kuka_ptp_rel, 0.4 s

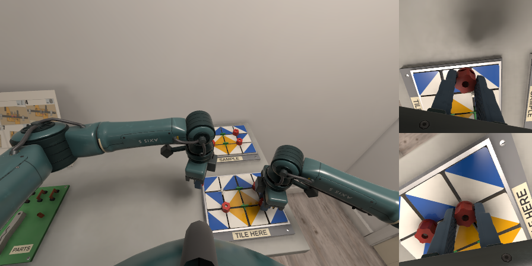R joints 38 49 -60 117 -124 92 157, 366 -205 42, 1 1 -100, -99 17 0, 26. L joints 73 16 -87 99 -106 91 159, 399 -1 116, 0 0 -100, 97 -24 0, 25. Torso joints 487. Base. Head 0 42. Camera 113 0 571, 74 0 -67, 0 -100 0

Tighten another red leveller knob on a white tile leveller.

R: PTP_REL {A1 0.03, A2 -0.03, A3 0.00, A4 -0.05, A5 0.07, A6 0.05, A7 0.16}
R: GRIP(37.2)
L: GRIP(0.3)
